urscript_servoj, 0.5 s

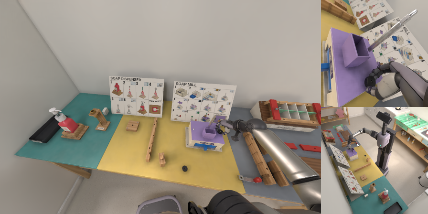R joints 130 113 47 104 -95 -54 -18, 394 -442 115, -1 0 -100, 98 18 -1, 19, tips 8 23 104, 21 54 105, 6 55 105, -8 34 52. Torso joints 828. Base. Head -12 46. Camera 128 -19 682, 68 -14 -72, -20 -98 0
servoj([2.2670, 1.9716, 0.8262, 1.8074, -1.6546, -0.9350, -0.3113])
rq_move(196)
set_thumb([0.008, 0.023, 0.104])
set_index([0.021, 0.054, 0.105])
set_middle([0.006, 0.055, 0.105])
set_ring([-0.008, 0.034, 0.052])
set_torso([0.828])
set_base([0.000, 0.000, 0.0000])
set_head([-0.2022, 0.7999])

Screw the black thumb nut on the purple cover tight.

servoj([2.2455, 1.9976, 0.8256, 1.9493, -2.0407, -0.9540, 0.3071])
rq_move(246)
set_thumb([0.019, 0.058, 0.087])
set_index([0.017, 0.037, 0.098])
set_middle([0.005, 0.037, 0.097])
set_ring([-0.008, 0.034, 0.049])
set_base([0.000, 0.000, 0.0001])
